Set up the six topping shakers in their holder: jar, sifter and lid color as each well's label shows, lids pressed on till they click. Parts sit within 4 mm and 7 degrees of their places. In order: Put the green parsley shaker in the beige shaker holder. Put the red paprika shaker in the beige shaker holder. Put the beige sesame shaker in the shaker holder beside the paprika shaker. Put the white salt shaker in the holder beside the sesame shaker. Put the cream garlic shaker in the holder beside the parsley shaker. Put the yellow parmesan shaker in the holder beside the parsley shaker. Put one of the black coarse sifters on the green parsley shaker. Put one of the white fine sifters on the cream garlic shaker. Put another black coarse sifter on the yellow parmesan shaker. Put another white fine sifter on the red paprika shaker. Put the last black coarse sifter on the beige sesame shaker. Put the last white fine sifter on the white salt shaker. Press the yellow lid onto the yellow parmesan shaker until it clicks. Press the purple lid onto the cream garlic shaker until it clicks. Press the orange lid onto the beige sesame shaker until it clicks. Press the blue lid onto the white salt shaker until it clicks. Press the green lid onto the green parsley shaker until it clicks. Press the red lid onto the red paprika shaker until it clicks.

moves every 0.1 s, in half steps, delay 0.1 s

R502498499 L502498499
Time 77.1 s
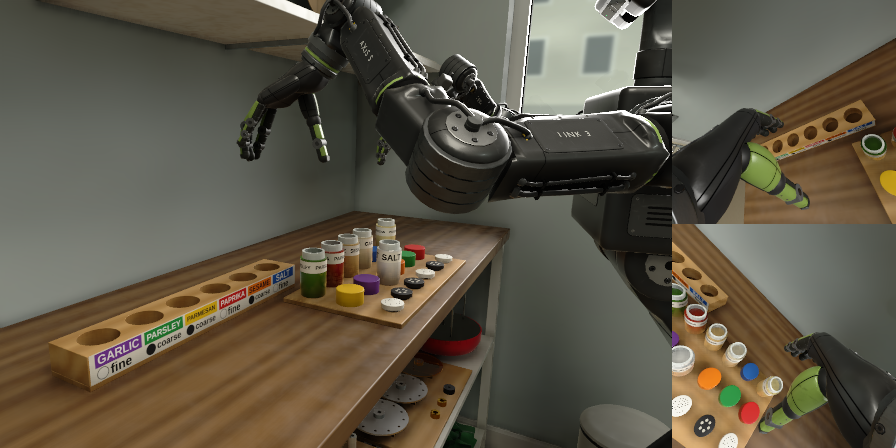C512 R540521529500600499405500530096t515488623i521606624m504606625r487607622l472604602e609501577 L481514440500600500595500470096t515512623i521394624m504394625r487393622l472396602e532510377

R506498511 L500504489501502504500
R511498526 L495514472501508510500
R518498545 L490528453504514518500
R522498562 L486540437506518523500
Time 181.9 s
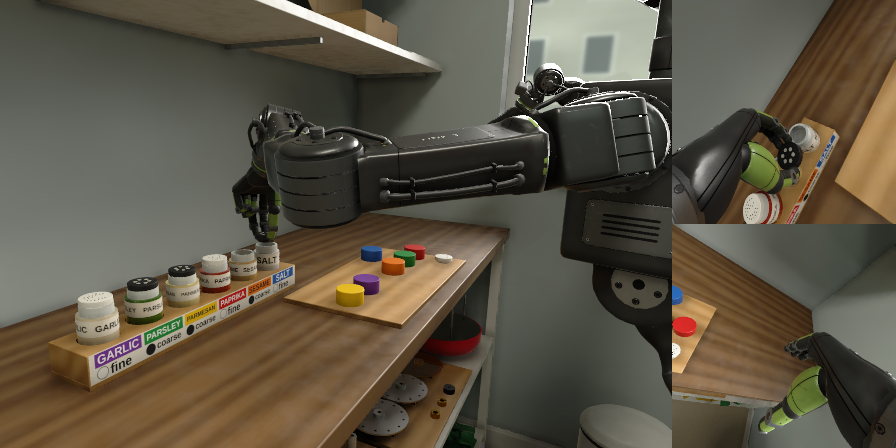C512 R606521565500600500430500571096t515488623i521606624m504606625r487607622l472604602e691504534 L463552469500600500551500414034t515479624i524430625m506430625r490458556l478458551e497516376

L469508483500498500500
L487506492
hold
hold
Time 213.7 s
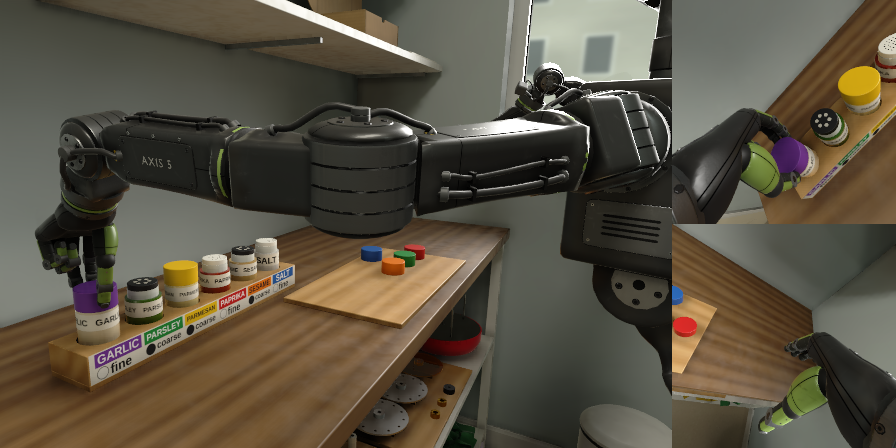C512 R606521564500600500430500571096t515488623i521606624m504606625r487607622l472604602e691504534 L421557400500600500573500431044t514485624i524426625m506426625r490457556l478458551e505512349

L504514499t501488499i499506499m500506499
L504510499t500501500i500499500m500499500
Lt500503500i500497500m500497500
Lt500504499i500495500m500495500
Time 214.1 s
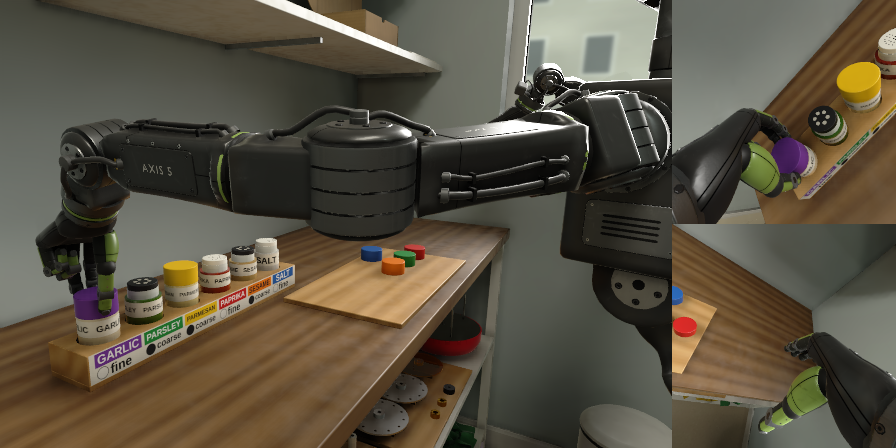C512 R606521564500600500430500571096t515488623i521606624m504606625r487607622l472604602e691504534 L421560400499600500573500431047t514487624i524424626m506425625r490457556l478458551e505512349

L502496499t500514499i500484499m500484499r500500503l500502503
L502490499t501510500m500485500r500501503l501503505
L503482501t501505500i499492500m500492500r500502507l501502506
L505468502i499500500r500501504
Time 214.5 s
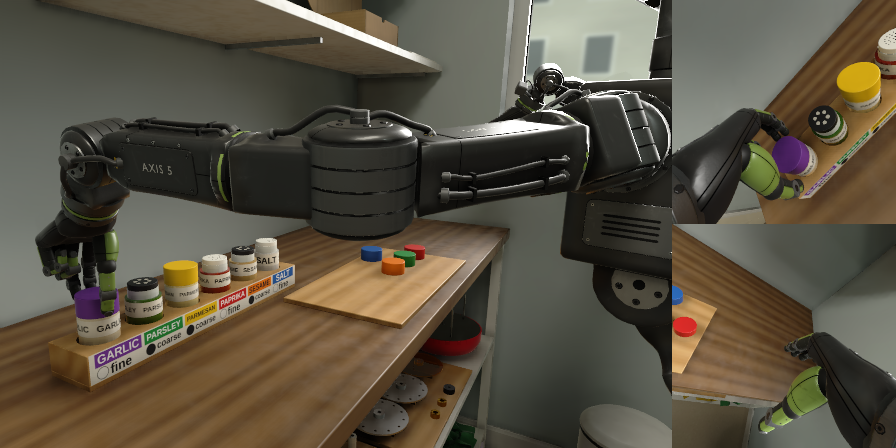C512 R606521564500600500430500571096t515488623i521606624m504606625r487607622l472604602e691504534 L421559400500600500573500431074t515498624i524409625m506409625r490458559l478460554e505512349

L511456507t500498500l500500504e501482496
L529450524500502500500i500501500r500500502l500500502
L549452542
L563470558500502500500r500500502l501500501
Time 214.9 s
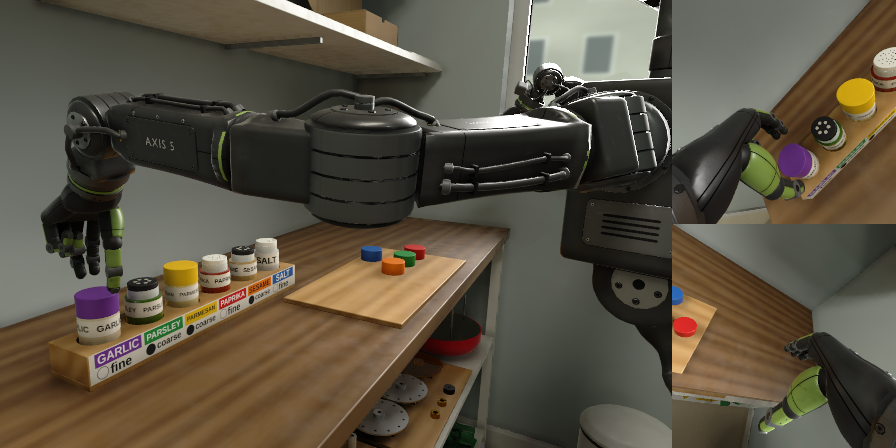C512 R606521564500600500430500571096t515488623i521606624m504606625r487607622l472604602e691504534 L424551403500600500572500431071t515496624i523411625m506410625r490459563l478461558e506509348

L572488566500502500500r500500502
L575504569
L574512567500502500500
L575516569500504500500r500501501
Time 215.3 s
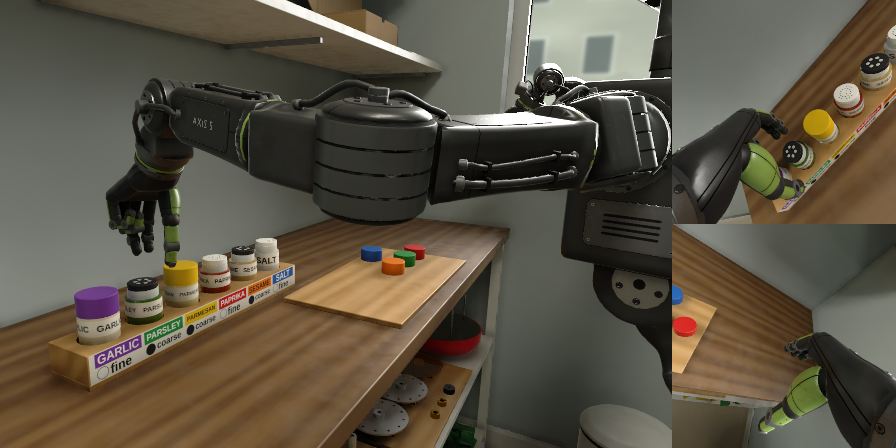C512 R606521564500600500430500571096t515488623i521606624m504606625r487607622l472604602e691504534 L441548419499600499571500430071t515496624i524411625m506410625r490459565l479461559e507509345

L575514569
L575514569501502497500
L575516569501504497500
L575516569
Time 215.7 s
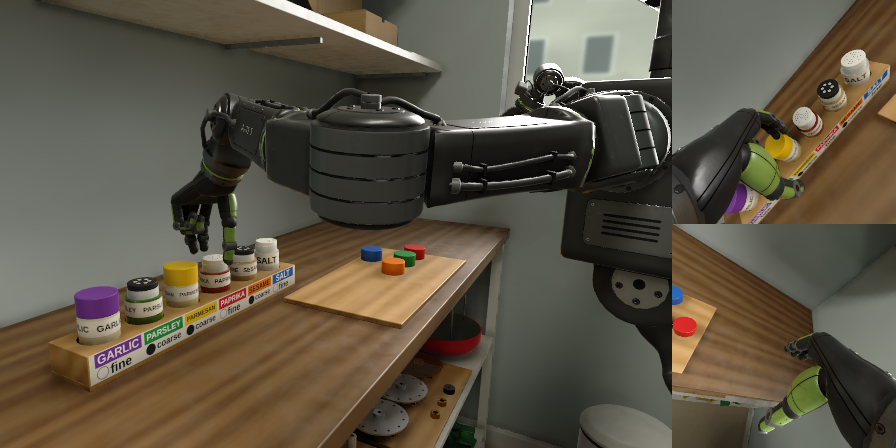C512 R606521564500600500430500571096t515488623i521606624m504606625r487607622l472604602e691504534 L457552434500600500570500428071t515496624i524411625m506410625r490460566l479461559e505511348

L574514567500502500500e482508538
L574514567500502500500
L574514567
L575516569500504500500
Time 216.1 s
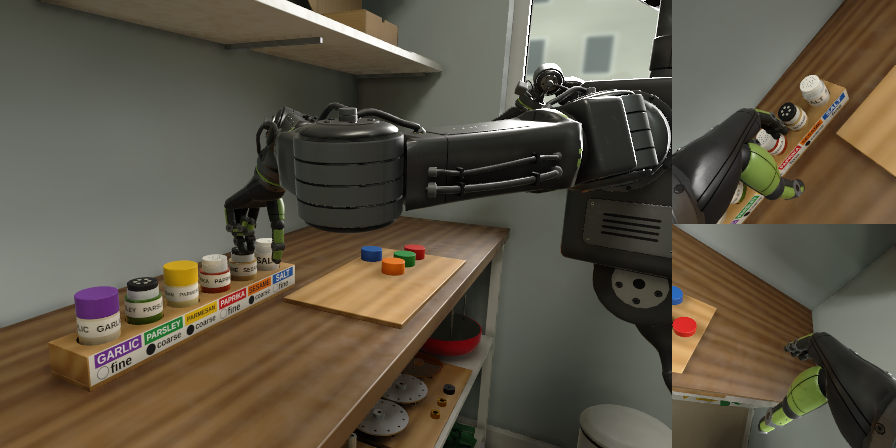C512 R606521564500600500430500571096t515488623i521606624m504606625r487607622l472604602e691504534 L471555448500600500569500427071t515496624i524411625m506410625r490460566l479461559e502513355

L573514570
L574516567
L574516567502502499500e486518569
L574514567502504499500e489514578
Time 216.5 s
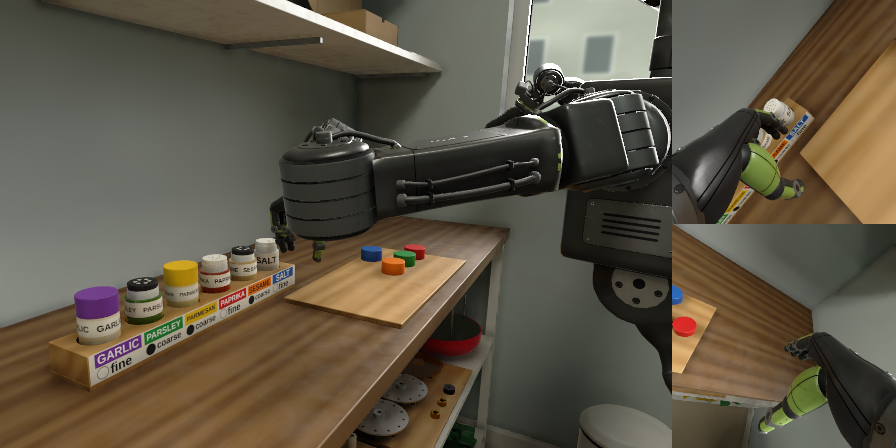C512 R606521565500600500430500571096t515488623i521606624m504606625r487607622l472604602e691504534 L489560466500600500567500426071t515496624i524411625m506410625r490460566l479461559e498519372

L574514567
L573514568500502500500
L573514568500502500500
L574516567500504500500
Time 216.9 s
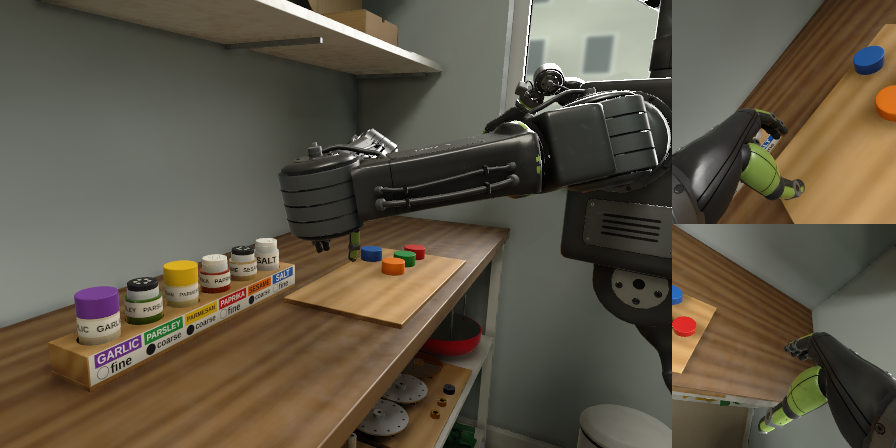C512 R606521565500600500430500571096t515488623i521606624m504606625r487607622l472604602e691504534 L505563481500600500566500425071t515496624i524411625m506410625r490460566l479461559e497523392

L574516567
L572514566e520510588
L571514564502502499500
L565512560
